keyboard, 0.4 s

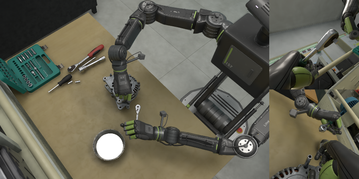R -47 1082 553, -2 100 -1, 20 0 -98, 14, tips 17 26 106, 17 68 108, 6 43 74, -10 40 66, -22 39 59. L -66 1055 372, -94 34 -4, 34 94 -7, 0, tips 26 -67 106, 21 -44 62, 5 -40 64, -10 -36 59, -18 -33 50. Camera 1968, -1 88 47, 100 1 0

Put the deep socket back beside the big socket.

R> d6 i1 e5 l8
